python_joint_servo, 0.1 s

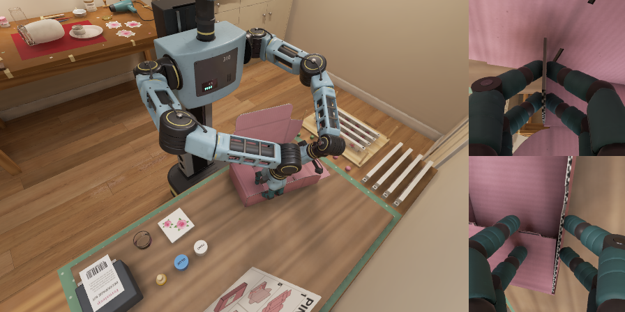R joints 94 19 -104 70 -71 85 -118, 512 -85 87, -21 5 -98, 95 -24 -21, 40, tips 19 -33 134, 19 23 133, -19 21 133, -19 -30 136. L joints 92 13 -116 56 -54 95 -54, 467 112 55, -53 1 -85, -2 -100 0, 0, tips 18 4 130, 19 -8 131, -19 -9 131, -19 3 129. Torso joints 616. Base. Camera 741 -486 782, -45 45 -77, 65 76 6
right.servo_j([1.641, 0.340, -1.819, 1.214, -1.242, 1.489, -2.066])
right.gripper.move(0.040)
right.move_thumb(0.019, -0.033, 0.134)
right.move_index(0.019, 0.023, 0.133)
right.move_middle(-0.019, 0.021, 0.133)
right.move_ring(-0.019, -0.030, 0.136)
left.servo_j([1.605, 0.229, -2.033, 0.984, -0.940, 1.663, -0.943])
left.gripper.move(0.000)
left.move_thumb(0.018, 0.004, 0.130)
left.move_index(0.019, -0.008, 0.131)
left.move_middle(-0.019, -0.009, 0.131)
left.move_ring(-0.019, 0.003, 0.129)
torso.move(0.616)
base.move(0.000, 0.000, 0.000)

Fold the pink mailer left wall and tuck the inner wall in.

right.servo_j([1.635, 0.349, -1.815, 1.231, -1.232, 1.488, -2.062])
right.gripper.move(0.065)
right.move_thumb(0.019, -0.053, 0.131)
right.move_index(0.019, 0.053, 0.130)
right.move_middle(-0.019, 0.053, 0.131)
right.move_ring(-0.019, -0.055, 0.131)
left.servo_j([1.606, 0.237, -2.035, 1.001, -0.947, 1.644, -0.937])
left.move_thumb(0.018, -0.023, 0.111)
left.move_index(0.019, 0.032, 0.097)
left.move_middle(-0.018, 0.027, 0.107)
left.move_ring(-0.018, -0.033, 0.096)
